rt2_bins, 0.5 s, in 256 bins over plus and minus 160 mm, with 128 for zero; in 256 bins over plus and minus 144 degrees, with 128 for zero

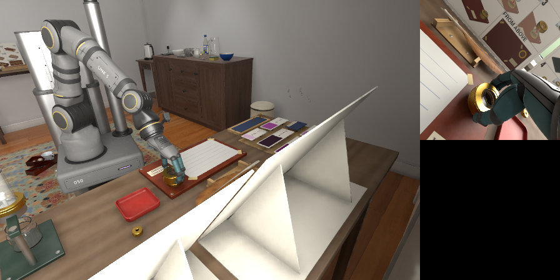R 453 209 780, -2 1 -100, 97 23 -1, 51, tips 12 8 104, 17 72 105, 3 72 105. Base. Camera 967 55 1144, -78 42 -45, 50 87 -5

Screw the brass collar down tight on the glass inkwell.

0 129 128 128 128 128 77 139 128 128 128 128 128 128 128 128 128 128 128 128
